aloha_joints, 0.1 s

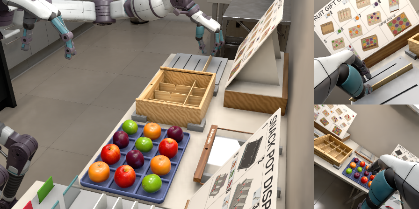R joints 145 58 -71 133 84 -98 73, 576 -172 1101, 0 0 -100, 100 0 0, 119, tips 21 -14 152, 30 130 154, 6 130 155. L joints 101 56 -48 82 60 -69 18, 914 474 885, 6 0 -100, -100 0 -6, 15, tips 21 -40 153, 34 -76 155, 9 -76 154. Torso joints 271. Base. Camera 1154 -966 1459, -27 82 -50, 95 31 -1
[1.762, 0.979, -0.830, 1.432, 1.052, -1.211, 0.319, 0.13, 0.021, -0.040, 0.153, 0.034, -0.076, 0.155, 0.009, -0.076, 0.154, 2.524, 1.015, -1.248, 2.318, 1.470, -1.716, 1.268, 1.00, 0.021, -0.014, 0.152, 0.030, 0.130, 0.154, 0.006, 0.130, 0.155, 0.271, 0.000, 0.000, 0.000]

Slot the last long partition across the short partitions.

[1.752, 0.979, -0.830, 1.432, 1.048, -1.201, 0.321, 0.13, 0.021, -0.040, 0.153, 0.034, -0.076, 0.155, 0.010, -0.076, 0.154, 2.524, 1.014, -1.248, 2.317, 1.469, -1.716, 1.268, 1.00, 0.021, -0.014, 0.152, 0.030, 0.130, 0.154, 0.006, 0.130, 0.155, 0.271, 0.000, 0.000, 0.000]
